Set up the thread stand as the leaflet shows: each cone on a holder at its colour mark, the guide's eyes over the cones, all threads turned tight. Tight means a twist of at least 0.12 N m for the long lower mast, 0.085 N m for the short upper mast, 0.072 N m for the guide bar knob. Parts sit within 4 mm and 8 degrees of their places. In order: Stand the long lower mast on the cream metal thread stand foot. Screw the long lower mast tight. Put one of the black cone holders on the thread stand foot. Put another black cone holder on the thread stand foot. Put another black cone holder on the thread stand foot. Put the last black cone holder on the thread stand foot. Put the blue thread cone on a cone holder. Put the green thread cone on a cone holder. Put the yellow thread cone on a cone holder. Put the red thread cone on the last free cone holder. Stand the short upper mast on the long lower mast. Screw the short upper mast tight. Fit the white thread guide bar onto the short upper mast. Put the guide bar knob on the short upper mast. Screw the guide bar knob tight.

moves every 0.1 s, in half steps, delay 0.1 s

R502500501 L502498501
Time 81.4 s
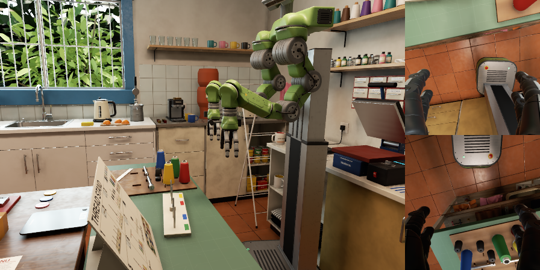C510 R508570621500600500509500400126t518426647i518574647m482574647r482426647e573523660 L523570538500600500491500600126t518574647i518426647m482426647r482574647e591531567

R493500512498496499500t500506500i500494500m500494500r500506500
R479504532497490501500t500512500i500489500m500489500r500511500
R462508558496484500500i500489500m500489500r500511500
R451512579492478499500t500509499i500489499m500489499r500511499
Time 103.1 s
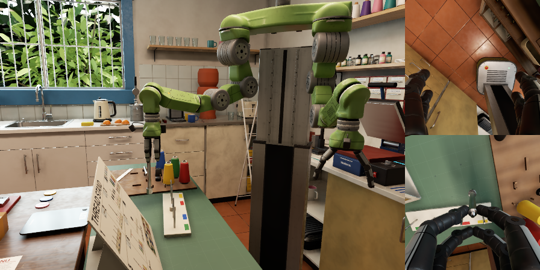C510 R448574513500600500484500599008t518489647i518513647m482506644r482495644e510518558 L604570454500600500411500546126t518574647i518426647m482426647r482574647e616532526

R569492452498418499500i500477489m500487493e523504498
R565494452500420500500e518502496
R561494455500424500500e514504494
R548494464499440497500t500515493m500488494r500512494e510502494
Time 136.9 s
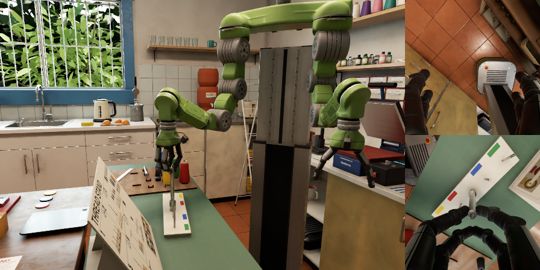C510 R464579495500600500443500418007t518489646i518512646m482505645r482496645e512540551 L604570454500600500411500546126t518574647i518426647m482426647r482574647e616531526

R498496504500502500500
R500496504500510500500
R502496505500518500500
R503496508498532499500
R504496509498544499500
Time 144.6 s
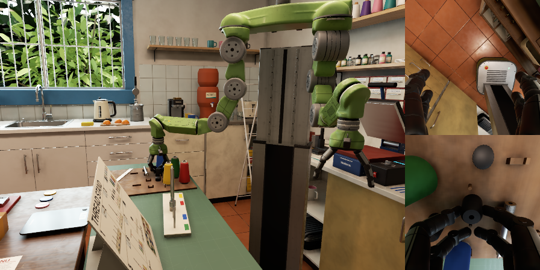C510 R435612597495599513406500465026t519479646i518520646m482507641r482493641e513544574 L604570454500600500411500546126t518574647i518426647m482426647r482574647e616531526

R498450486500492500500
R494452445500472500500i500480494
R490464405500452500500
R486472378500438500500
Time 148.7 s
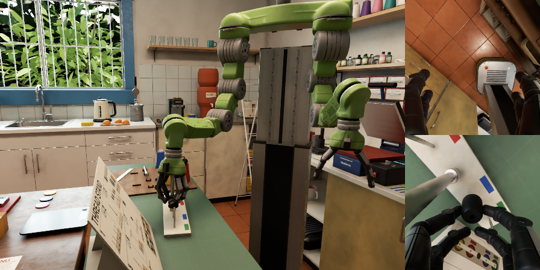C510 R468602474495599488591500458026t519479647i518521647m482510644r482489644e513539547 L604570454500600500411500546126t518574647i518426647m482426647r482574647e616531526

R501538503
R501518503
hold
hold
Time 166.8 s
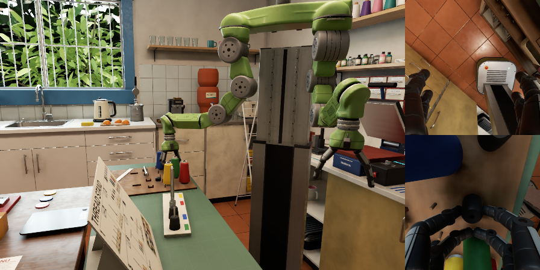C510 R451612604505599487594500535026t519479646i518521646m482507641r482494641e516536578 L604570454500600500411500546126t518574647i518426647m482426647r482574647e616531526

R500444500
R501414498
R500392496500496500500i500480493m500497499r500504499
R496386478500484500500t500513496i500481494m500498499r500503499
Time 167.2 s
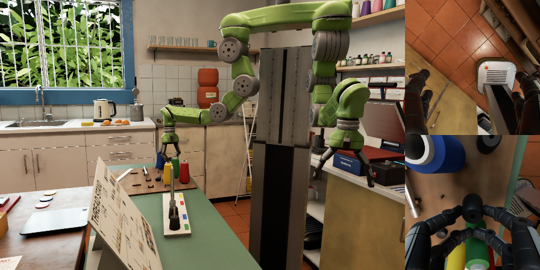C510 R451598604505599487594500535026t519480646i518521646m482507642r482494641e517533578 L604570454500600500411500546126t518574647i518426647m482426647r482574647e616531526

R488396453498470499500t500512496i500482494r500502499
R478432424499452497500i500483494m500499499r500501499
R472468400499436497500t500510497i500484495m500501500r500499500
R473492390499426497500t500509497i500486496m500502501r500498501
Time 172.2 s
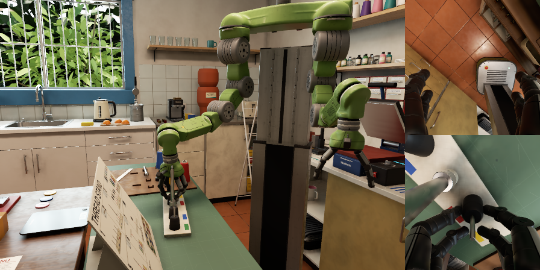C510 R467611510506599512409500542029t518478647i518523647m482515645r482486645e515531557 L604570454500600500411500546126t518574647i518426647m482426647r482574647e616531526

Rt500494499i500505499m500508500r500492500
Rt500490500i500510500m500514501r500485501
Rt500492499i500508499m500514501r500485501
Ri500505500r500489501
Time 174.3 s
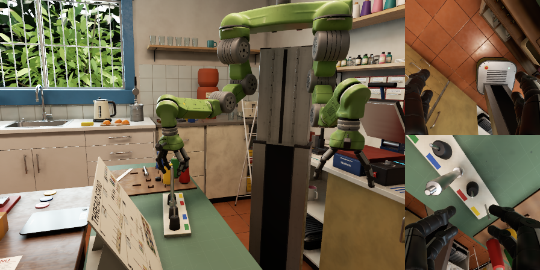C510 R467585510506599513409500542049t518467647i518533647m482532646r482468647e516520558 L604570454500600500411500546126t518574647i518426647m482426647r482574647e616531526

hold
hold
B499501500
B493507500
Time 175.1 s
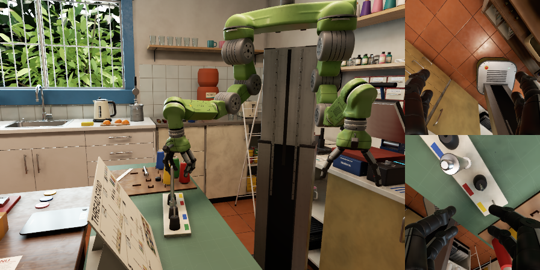C510 R476586513507599512409501542049t518467647i518533647m482532646r482468647e525521561 L613570457501600500411501546126t518574647i518426647m482426647r482574647e625531529

B488512500
R488506496
hold
hold
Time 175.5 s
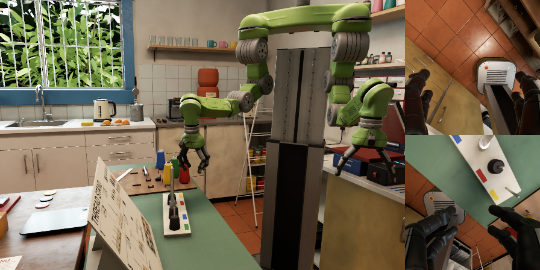C510 R486584516505599512409500542049t518467647i518533647m482532646r482468647e533521564 L623570460499600500411499546126t518574647i518426647m482426647r482574647e633531532

hold
hold
hold
hold
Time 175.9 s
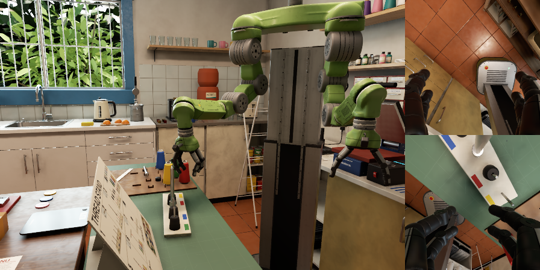C510 R482586515507599512409501542049t518467647i518533647m482532646r482468647e532521564 L620570459500600500411500546126t518574647i518426647m482426647r482574647e633531531

hold
hold
hold
R493472510500504500500
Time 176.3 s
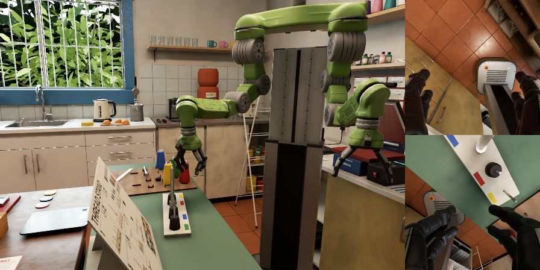C510 R484585516506599512409500542049t518467647i518533647m482532646r482468647e533521563 L621570459500600500411500546126t518574647i518426647m482426647r482574647e633531531

R491448527500508500500
R480458562497518501500
R463482594497530501500
R453500609499536502500
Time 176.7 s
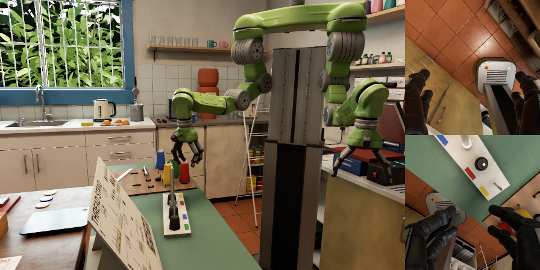C510 R480578524507599510414501550049t518467647i518533647m482532646r482468647e534518566 L621570459500600500411500546126t518574647i518426647m482426647r482574647e633531531

R448506610498536504500
R448510610498536504500
R448508610499538502500
R450508611499538502500
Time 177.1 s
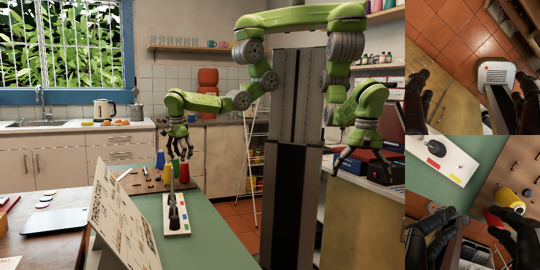C510 R469580547508600506430501571049t518467647i518533647m482532646r482468647e535519572 L620570459500600500411500546126t518574647i518426647m482426647r482574647e633531531

R449508613500536504500
R449508613500536504500
R450506611500538504500
R451508612502538505500
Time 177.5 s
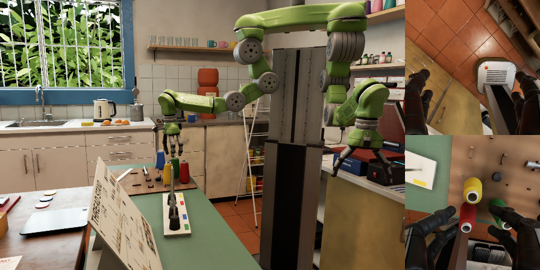C510 R458581570507600502452502588049t518467647i518533647m482532646r482468647e531520575 L621570459500600500411500546126t518574647i518426647m482426647r482574647e633531531

R455508614502538505500
R465508617502536505500
R477506619500536504500
R492506622502536505500
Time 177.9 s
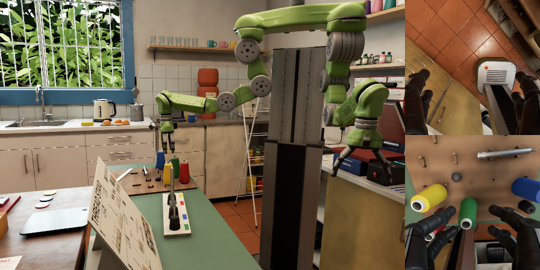C510 R449583593505600500477501597049t518467647i518533647m482532646r482468647e523521580 L620570459500600500411500546126t518574647i518426647m482426647r482574647e633531531

R502506623502536505500
R512506621502536505500
R517512616503534504500
R516538600503530504500
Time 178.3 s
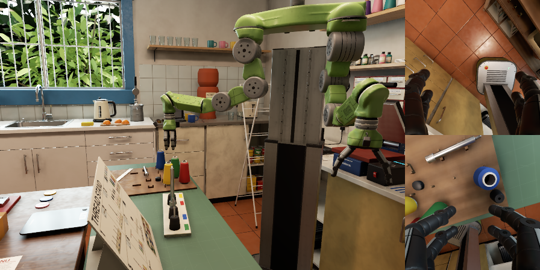C510 R450585619502600499503501600049t518467647i518533647m482532646r482468647e519522587 L620570459500600500411500546126t518574647i518426647m482426647r482574647e633531531

R512562578503522504500
R508566545502512501500
R503554515
R501530503
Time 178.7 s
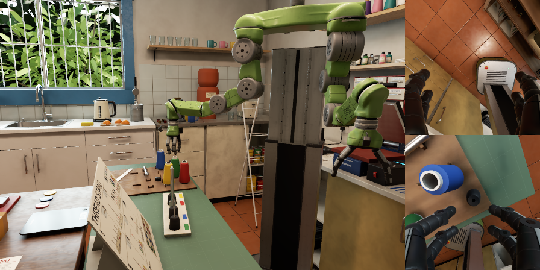C510 R452597633501600499517501599049t518467647i518533647m482532646r482468647e517525594 L620570459500600500411500546126t518574647i518426647m482426647r482574647e633531531

hold
hold
R503498499
hold
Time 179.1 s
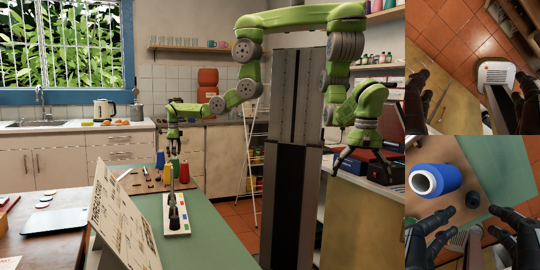C510 R452599632501600499517500599049t518467647i518533647m482532646r482468647e517526594 L620570459500600500411500546126t518574647i518426647m482426647r482574647e633531531

hold
R503502499
R503504499
hold
hold
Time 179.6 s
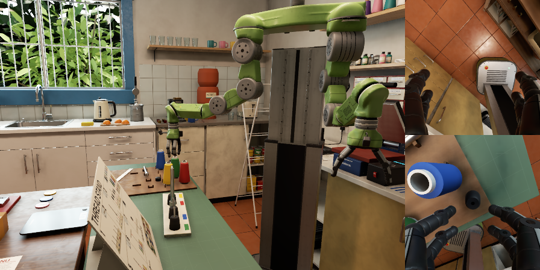C510 R452600632501600499516500599049t518467647i518533647m482532646r482468647e517526594 L620570459500600500411500546126t518574647i518426647m482426647r482574647e633531531

R503504499
R504526500
R504550500
R504558502
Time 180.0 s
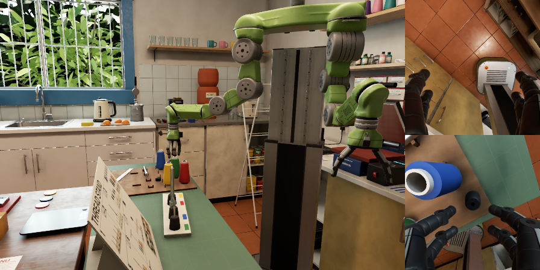C510 R452602632501600499517500599049t518467647i518533647m482532646r482468647e517527594 L620570459500600500411500546126t518574647i518426647m482426647r482574647e633531531

R502550501
R503528499
R503508499501502503500
hold
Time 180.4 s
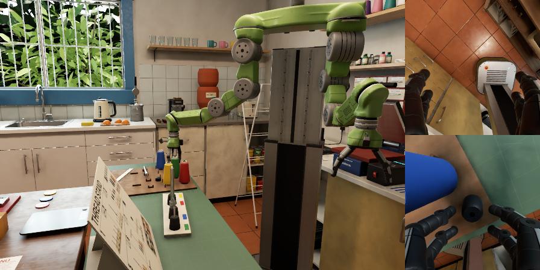C510 R452613632501600499517501599049t518467647i518533647m482532646r482468647e515529595 L620570459500600500411500546126t518574647i518426647m482426647r482574647e633531531

hold
hold
hold
Rt500506500i500494500m500495501r500506500
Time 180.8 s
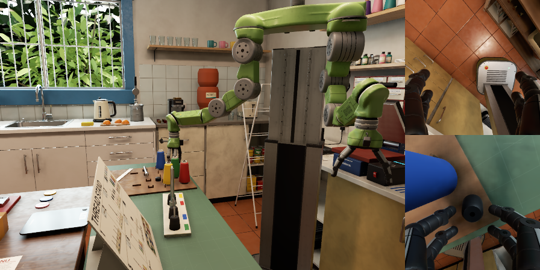C510 R453613632500600500517500598049t518467647i518533647m482532646r482468647e516530594 L621570459500600500411500546126t518574647i518426647m482426647r482574647e633531531

Rt500512500i500489500m500490501r500511500
Rt500512500i500488500m500489500r500512500
Rt500502499i500497499m500497499r500502499
Rt500506498i500491498m500491498r500509498
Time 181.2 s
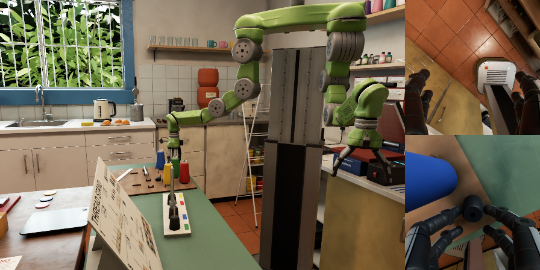C510 R452613632500600500517500598030t518478647i518524647m482524647r482477647e516530594 L620570459500600500411500546126t518574647i518426647m482426647r482574647e633531531

Rt500511496i500484495m500485495r500514495
Rt500515495i500480493m500481493r500520493
Ri500481493
R501484498t500515495i500479493m500491497r500509497
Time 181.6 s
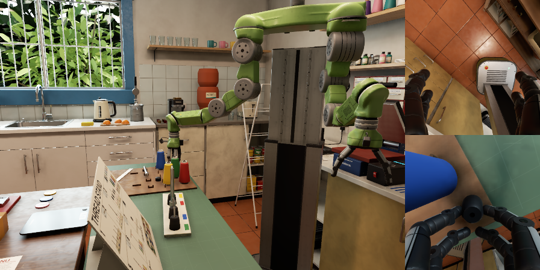C510 R453613632500600500517500598027t518479646i518522646m482509641r482492641e516530594 L620570459500600500411500546126t518574647i518426647m482426647r482574647e633531531

R501458498m500496500
R500426500
R503400499m500496499
R502388483500504500500
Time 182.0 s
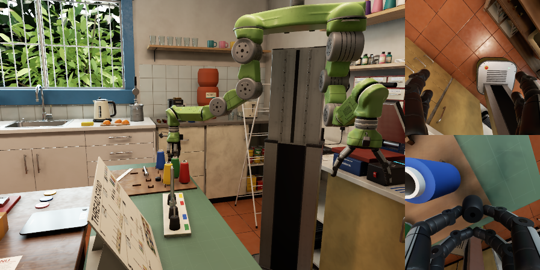C510 R452602632500600500517500598026t518480646i518522646m482507642r482494641e517528593 L620570459500600500411500546126t518574647i518426647m482426647r482574647e633531531

R498390456499514497500t500513496i500481493m500498499r500502499
R494414425499524497500t500512496i500482494r500501500
R489448393499534497500m500499500
R491480374498540499500t500511496i500484495m500501500r500500501
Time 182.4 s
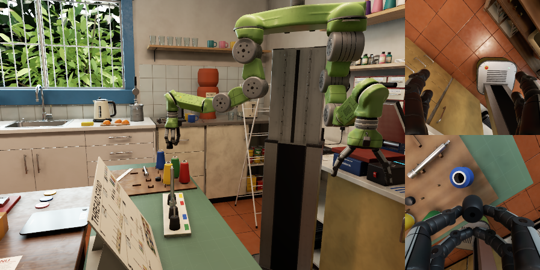C510 R451582621500600500529500596026t518479646i518522646m482507642r482493642e521523589 L621570459500600500411500546126t518574647i518426647m482426647r482574647e633531531

R490496367498542499500t500510497i500485496m500502501r500499501
R490502367498542499500t500509497i500486496m500502501r500498501
R487504367498542499500m500502501
R487504367498544499500i500487496m500502501r500497501
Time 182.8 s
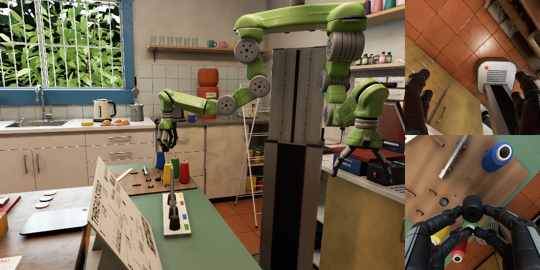C510 R448581593500600501556499583027t518479646i518522647m482509643r482492643e524525581 L620570459500600500411500546126t518574647i518426647m482426647r482574647e633531531

R488504370498544499500t500508498i500488497m500502501e490504472
R491502369497544501500i500488496
R495502369497542501500
R506500370497542501500m500502500r500499500
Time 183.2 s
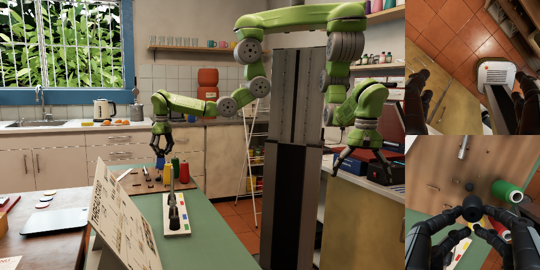C510 R446582566500600501579499561027t518479647i518522647m482510644r482490644e522526575 L620570459500600500411500546126t518574647i518426647m482426647r482574647e633531531

R522502374497544501500t500507498i500490497r500498501
R537502380497544501500m500503501r500497501
R550502384498542499500r500498500
R560504391498538499500t500508497i500489496m500499500r500500499
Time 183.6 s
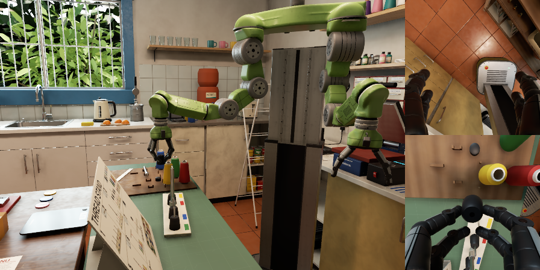C510 R451582540500600500594500534027t518479647i518522647m482513644r482488644e521529568 L620570459500600500411500546126t518574647i518426647m482426647r482574647e633531531

R561506399498536499500t500509497i500488496r500502499
R550516420497530501500t500510497i500486496m500496499r500503499
R530534455497518501500t500511496i500484495m500495498r500505498
R514536482
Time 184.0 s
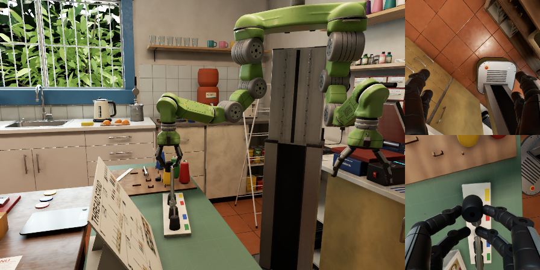C510 R462585521500600500599500511027t518479647i518522646m482511644r482489643e525531563 L621570459500600500411500546126t518574647i518426647m482426647r482574647e633531531

R504520497498502499500i500485495m500498499r500502499
Rt500509497i500487496m500501500r500499501
Rm500503501r500497501
Rt500508497i500488496
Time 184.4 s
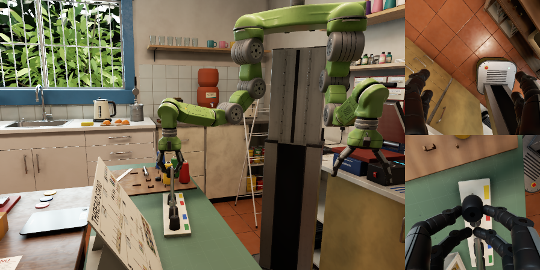C510 R462589520500600500600500509027t518479647i518522646m482508643r482492642e525533563 L620570459500600500411500546126t518574647i518426647m482426647r482574647e633531531

Rm500503501r500498501
R502500501t500509497i500486496m500500499r500501500
R501512503t500512496i500483494m500496498r500504498
R501522503t500513495i500481493m500494497r500506497
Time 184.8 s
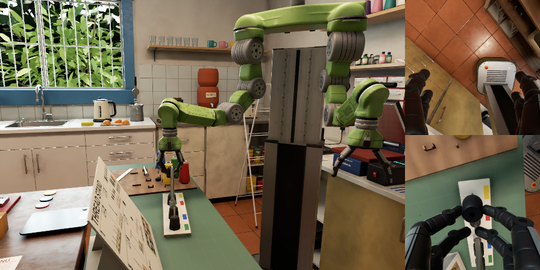C510 R462589520500600500600500509027t518479647i518522646m482511643r482490643e525533563 L621570459500600500411500546126t518574647i518426647m482426647r482574647e633531531

R501522503r500505498
R501514503i500482494m500497500
R503508504t500512496m500499500r500501500
hold
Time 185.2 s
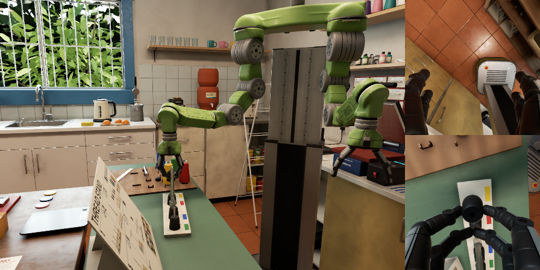C510 R462594520501600500600499509026t518480646i518522646m482507642r482494641e526534563 L620570459500600500411500546126t518574647i518426647m482426647r482574647e633531531

Rt500511496i500484494
Ri500485495m500501500r500499500
Rt500510497i500486496m500502501r500498501
Rt500509497
R502512501t500510497i500485495m500501500
R502536501
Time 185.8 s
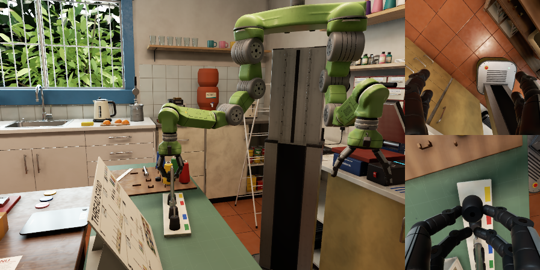C510 R462594520500600500600500509027t518479646i518522647m482509643r482492642e526535564 L620570459500600500411500546126t518574647i518426647m482426647r482574647e633531531

R502558501
R500568500
R502564501
R502548501
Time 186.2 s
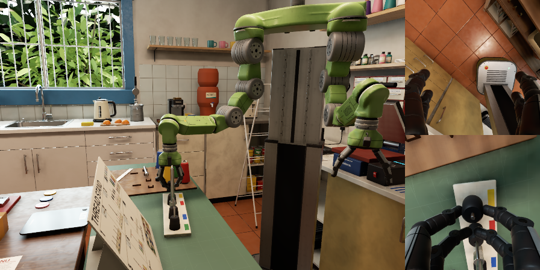C510 R462606520501600500600499509026t518479647i518522646m482509642r482492643e525537563 L620570459500600500411500546126t518574647i518426647m482426647r482574647e633531531

R502528501
hold
hold
Ri500486496
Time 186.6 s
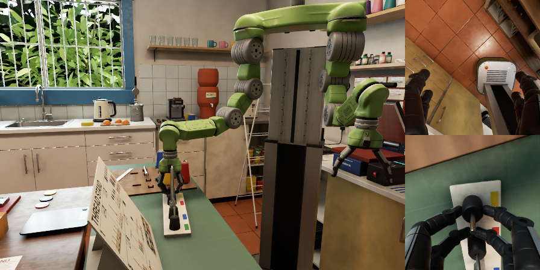C510 R462611520500600500600500509026t518479647i518522646m482509642r482492643e525538563 L621570459500600500411500546126t518574647i518426647m482426647r482574647e633531531

hold
Rt500505498i500493498
Rt500499500i500499500
Ri500501500m500501500r500499500
Rt500498500i500502500m500502500r500498500
Rt500498500i500502500m500503500r500497500
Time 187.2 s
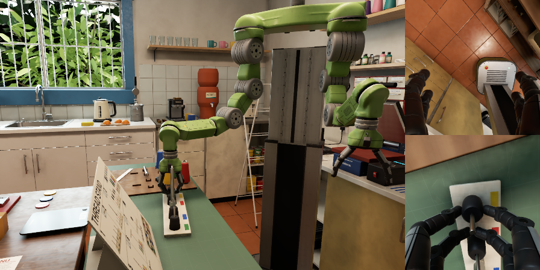C510 R462611520500600500600500509029t518478647i518523647m482509642r482491643e525538563 L621570459500600500411500546126t518574647i518426647m482426647r482574647e633531531

Rt500497500i500503500m500504500r500496500
Rt500492500i500508500m500514503r500485503
Rt500488500i500513500m500521504r500478504
Rt500488500i500512500m500522504r500478503
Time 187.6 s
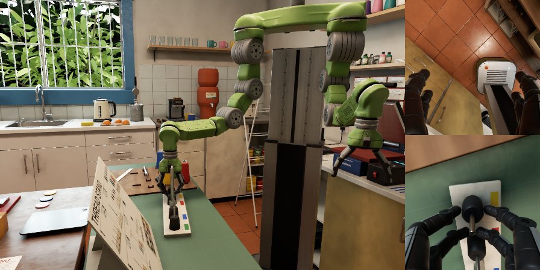C510 R462612520500600500600500509036t518474647i518526647m482514643r482486643e525538563 L620570459500600500411500546126t518574647i518426647m482426647r482574647e633531531

Ri500507500r500484502
Rt500497500m500509501
Rm500504500r500496500
hold
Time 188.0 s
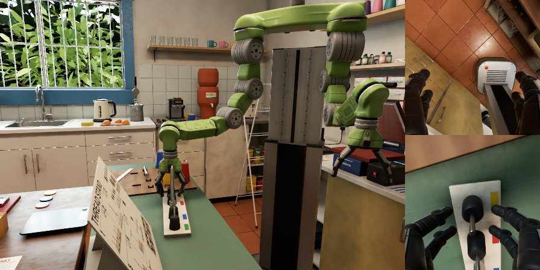C510 R462612520500600500600500509058t518463647i518537647m482535647r482464647e525538563 L621570459500600500411500546126t518574647i518426647m482426647r482574647e633531531

R501498503
R501482503
R502458501
R500432500
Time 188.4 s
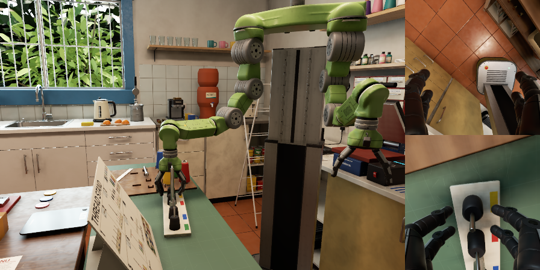C510 R462609520500600500600500509058t518463647i518537647m482537647r482463646e525538563 L620570459500600500411500546126t518574647i518426647m482426647r482574647e633531531

R500414500
R496412521
R487424552501504498500
R478446583501506498500
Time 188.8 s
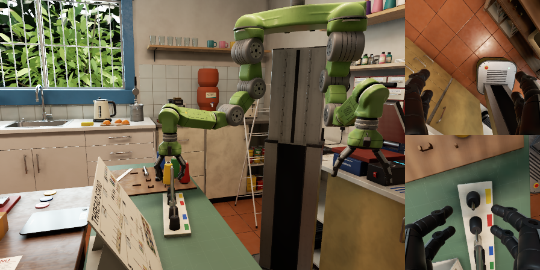C510 R462593523500600499600500509058t518463647i518537647m482537647r482463646e526535564 L621570459500600500411500546126t518574647i518426647m482426647r482574647e633531531

R469468605501508498500
R466484620501508498500
R464488623503510499500
R467490622502510501500
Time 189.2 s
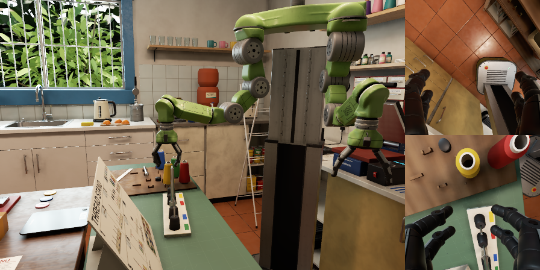C510 R455586545501600499600499503058t518463647i518537647m482537647r482463646e527533570 L621570459500600500411500546126t518574647i518426647m482426647r482574647e633531531

R467488622502510501500
R468488623503508499500
R467488622503508499500
R464488623502510501500
